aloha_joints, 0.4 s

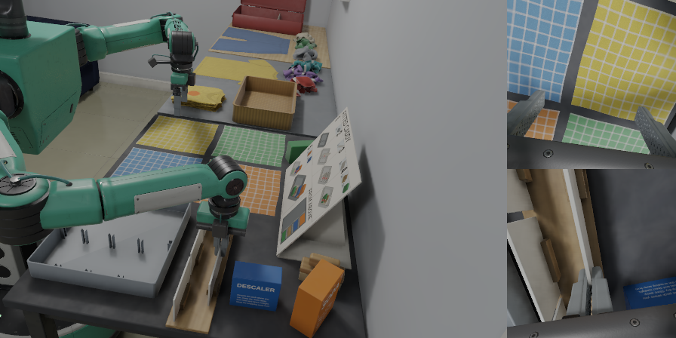R joints 87 51 -88 82 -92 88 -54, 670 -375 858, 1 0 -100, 100 -9 1, 3. L joints 96 47 -84 122 100 -97 76, 468 178 965, 0 0 -100, 0 100 0, 110. Torso joints 533. Base. Camera 703 -1055 1523, 2 84 -53, 99 4 11
[1.684, 0.821, -1.460, 2.130, 1.738, -1.693, 1.324, 1.00, 1.512, 0.889, -1.541, 1.431, -1.613, 1.544, -0.937, 0.03, 0.533, 0.000, 0.000, 0.000]

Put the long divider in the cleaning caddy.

[1.684, 0.822, -1.460, 2.131, 1.738, -1.693, 1.325, 1.00, 1.534, 0.890, -1.531, 1.434, -1.603, 1.573, -0.936, 0.00, 0.533, 0.000, 0.000, 0.000]
